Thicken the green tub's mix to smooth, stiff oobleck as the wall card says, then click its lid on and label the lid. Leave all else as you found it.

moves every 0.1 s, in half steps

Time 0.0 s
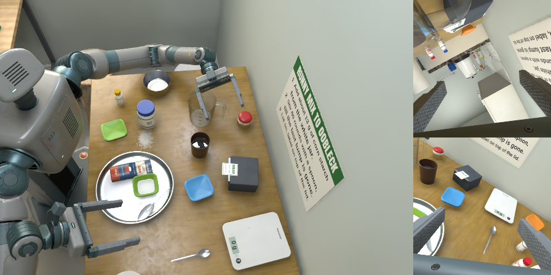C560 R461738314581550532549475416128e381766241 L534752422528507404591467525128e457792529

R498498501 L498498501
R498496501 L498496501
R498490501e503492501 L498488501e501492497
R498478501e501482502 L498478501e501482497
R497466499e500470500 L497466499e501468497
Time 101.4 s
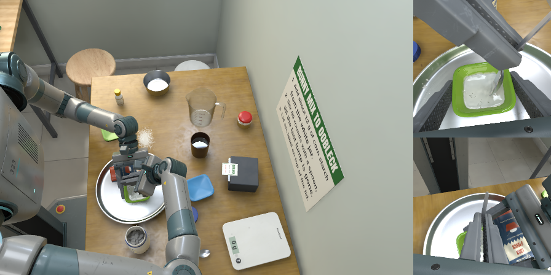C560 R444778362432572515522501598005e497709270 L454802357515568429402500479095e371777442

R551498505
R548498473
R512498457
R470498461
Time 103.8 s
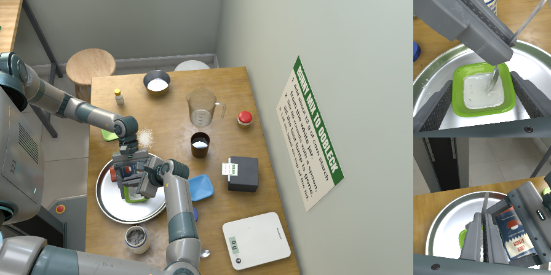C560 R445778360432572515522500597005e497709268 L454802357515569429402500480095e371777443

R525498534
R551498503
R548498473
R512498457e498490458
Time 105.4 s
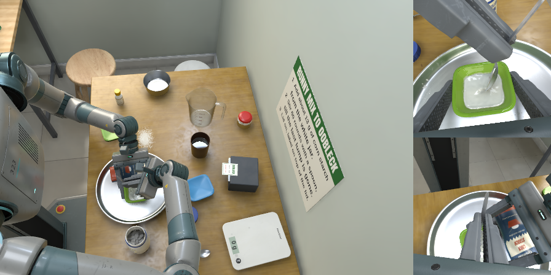C560 R445777360433572516523500597005e497709267 L454802357515569429402500479095e371777442

R526500538
R551498505
R548498473e499492474
R510498457e498490460
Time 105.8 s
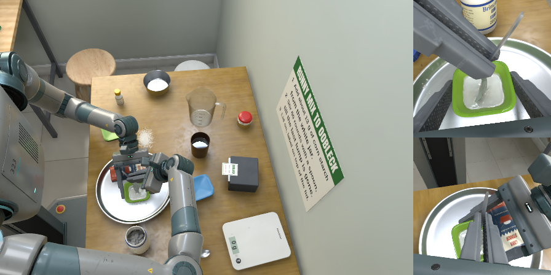C560 R450778363432572515523500597005e497709270 L454802357515569429402500480095e371777442

R472498461e497496466
R447500493e498506500
R450498525e501508530
R486498542e504504544
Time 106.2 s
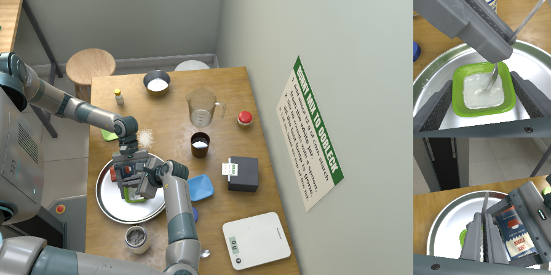C560 R444778360433572516523500597005e497709268 L454802357515569429402500479095e371777442

R526498536
R551498505
R546498473
R510498457
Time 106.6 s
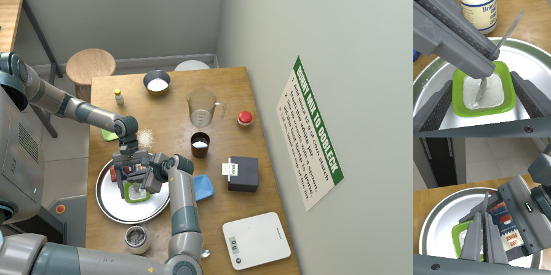C560 R450777363432572515523500597005e497709270 L454802357515569429402500480095e371777442

R470498461
R447500493
R450500525
R486500542
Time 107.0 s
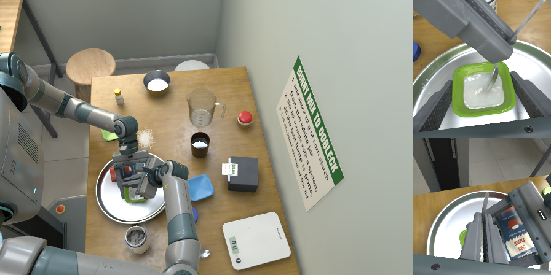C560 R444778360433572516523500597005e497709267 L454802357515569429402500479095e371777443

R526498536e504498538
R551498505e502492504
R548498473e499492474
R510498457e498494458
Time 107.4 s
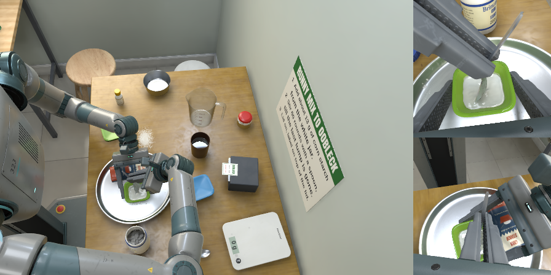C560 R450778363432572515523500597005e497709270 L454802357515569429402500480095e371777442

R470498461e497498466
R447498493
R450498525
R486498542
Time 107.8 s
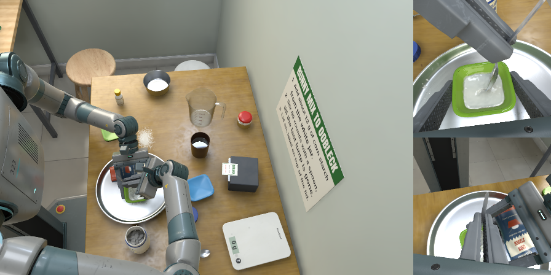C560 R444777360433572516523500597005e497709268 L454802357515569429402500479095e371777442

R526500538
R551498505
R548498473
R512498461
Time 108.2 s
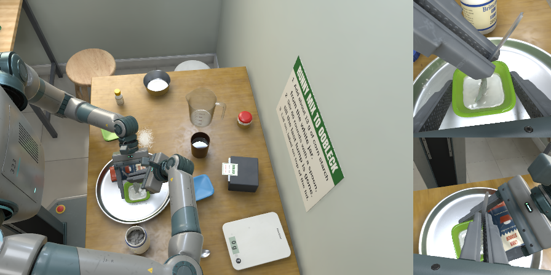C560 R450778363432572515523500597005e497709270 L454802357515569429402500480095e371777442

R475498466
R464498481
R475498490
hold
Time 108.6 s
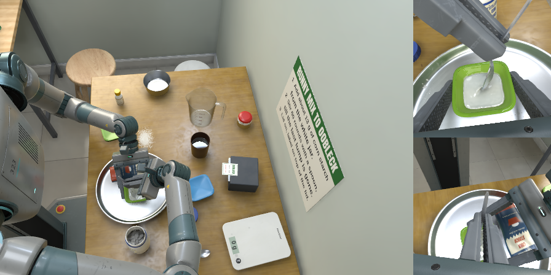C560 R447777359433572516523500597005e496709266 L454802357515569429402500479095e371777442

hold
hold
hold
R481498516e504496518
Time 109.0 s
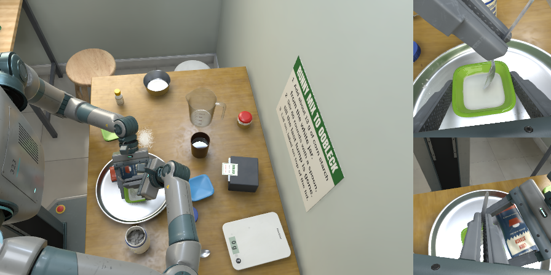C560 R447778358433572515523500597005e496709265 L454802357515569429402500480095e371777442

R471498531
R490498539
R525500532
R551500503
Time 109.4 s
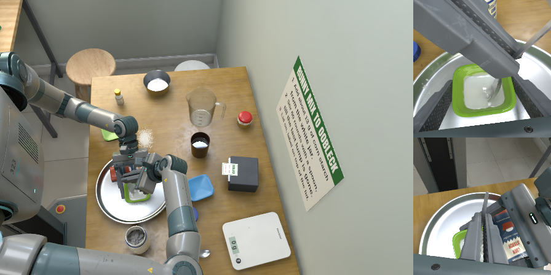C560 R445777364433572515523501597005e497709271 L454802357515568429402500480095e371777442

R547498471
R510498457
R470498461
R445500493
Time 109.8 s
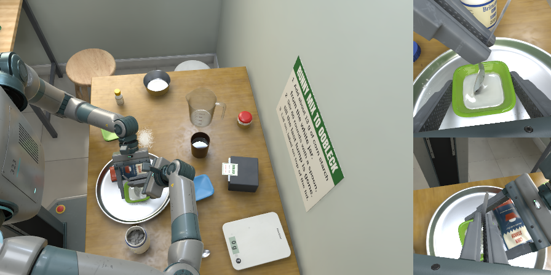C560 R449778359433572516523500597005e496709266 L454802357515569429402500479095e371777443

R450498525
R486498542e505502546
R526498538e506494536
R551498505
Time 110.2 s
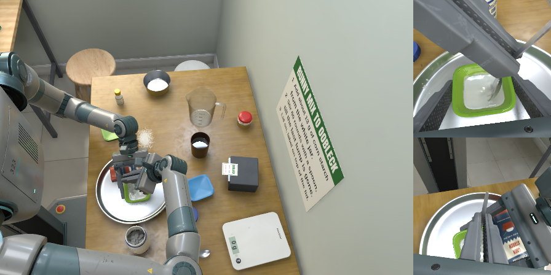C560 R445778364432572515522501597005e497709271 L454802357515568429402500480095e371777442

R548498473
R512498455
R472498461
R445500493
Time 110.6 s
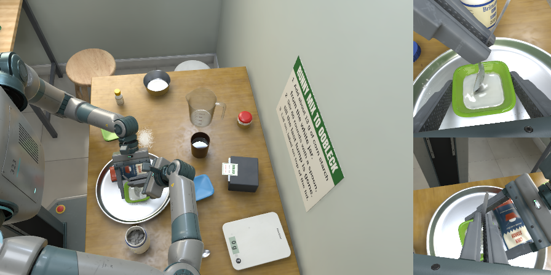C560 R449778359433572516523500597005e497709266 L454802357515569429402500479095e371777443

R448500525
R484498542
R526498538
R551498505
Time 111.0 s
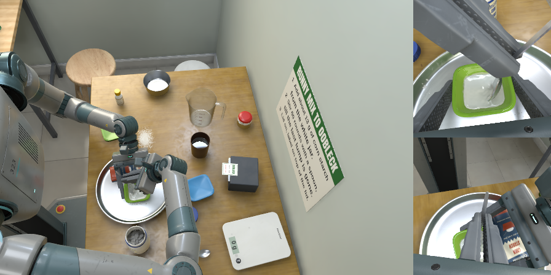C560 R445778364432572515522501597005e497710271 L454802357515568429402500480095e371777442

R548498473
R512498455e498490460
R472498461
R447498493
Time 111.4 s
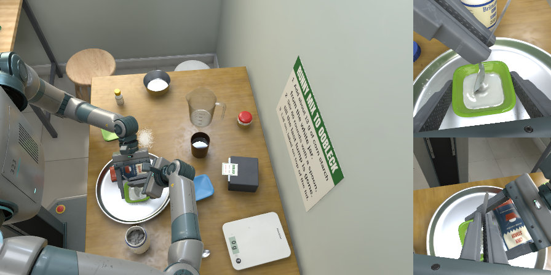C560 R449778359433572516523500597005e497709266 L454802357515569429402500479095e371777442

R448498525
R484500542
R526500538
R551498505
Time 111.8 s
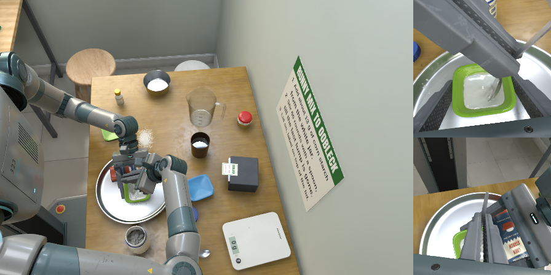C560 R445778364432572515522501597005e497710271 L454802357515568429402500480095e371777442

R548498473
R510498455
R472498461e497496466
R447498493
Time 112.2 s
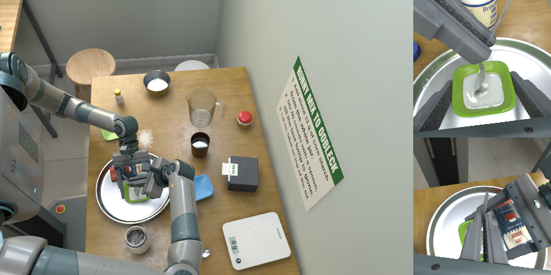C560 R449778359433572516523500597005e496709266 L454802357515569429402500479095e371777442

R450498525
R486498544
R526500538
R551498505
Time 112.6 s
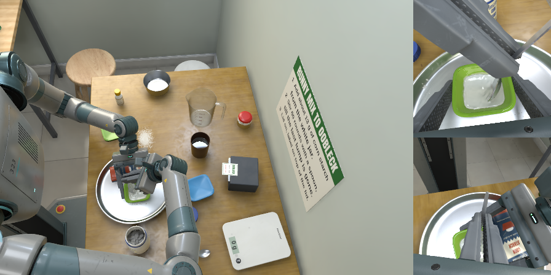C560 R445778364432572515522501597005e497710271 L454802357515568429402500480095e371777442

R547498471
R510498455e498492458
R470498461e499494466
R445498493e500500502
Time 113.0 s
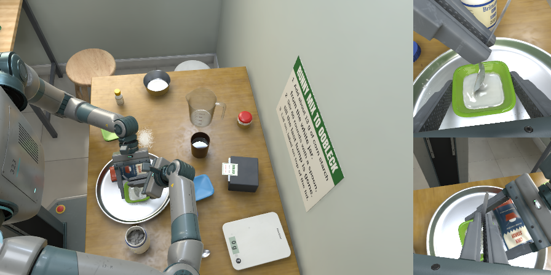C560 R449778359433572516523500597005e496709266 L454802357515569429402500479095e371777442

R450498525e501508534
R486498542e503506546
R526500538e503502534
R551498505
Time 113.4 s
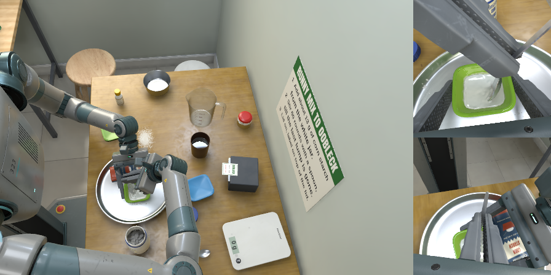C560 R445777364432572515522501597005e497709271 L454802357515568429402500480095e371777442

R548498473
R512498461
R475498466
R464498481
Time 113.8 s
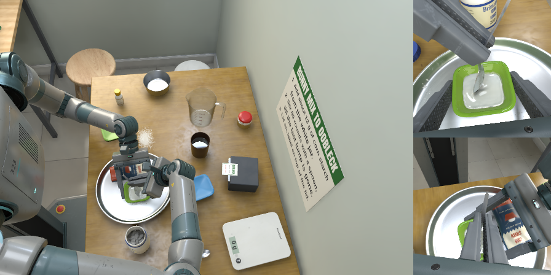C560 R449778359433572516523500597005e497709266 L454802357515569429402500480095e371777443

R475498492
hold
hold
hold
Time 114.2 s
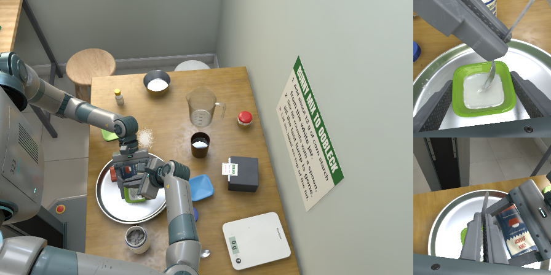C560 R447777359433572515523500597005e496709266 L454802357515568429402500480095e371777442

hold
R481500514
R471500529
R490500537
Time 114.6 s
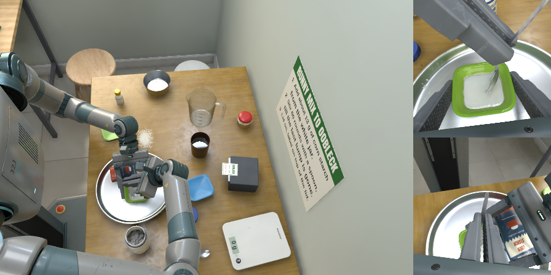C560 R444778361433572515523500597005e497710268 L454802357515569429402500480095e371777443

R525498534
R551498505
R548498473e499490474
R512498455e498490460
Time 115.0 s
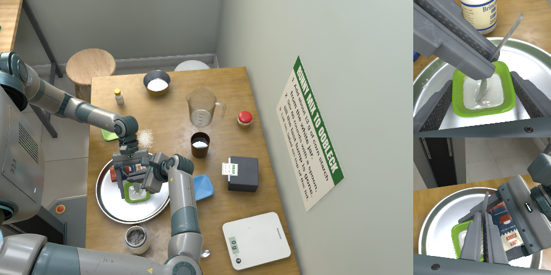C560 R450778363432572515523500597005e497710270 L454802357515568429402500480095e371777442

R472498459e497496466
R445498491e500502496
R448498525
R486498544
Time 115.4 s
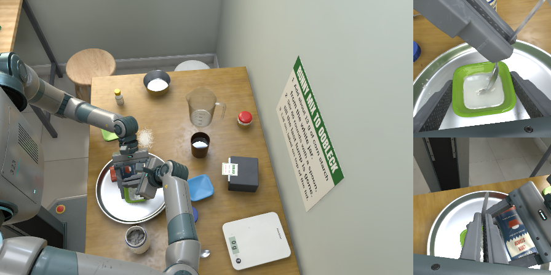C560 R444778360433572516523500597005e497709267 L454802357515569429402500479095e371777442

R526498538
R551498505
R547498471
R510498457
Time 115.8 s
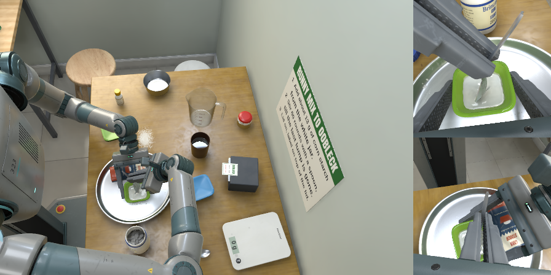C560 R450778363432572515523500597005e497709270 L454802357515569429402500480095e371777442

R470498461
R445500493
R450500525e503502532
R486498544
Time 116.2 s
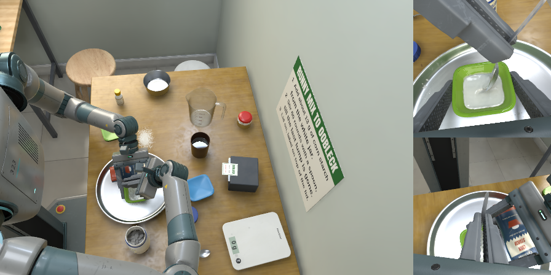C560 R444778360433572516523500597005e496710267 L454802357515569429402500479095e371777443

R526498538
R551498505
R547498471
R512498455
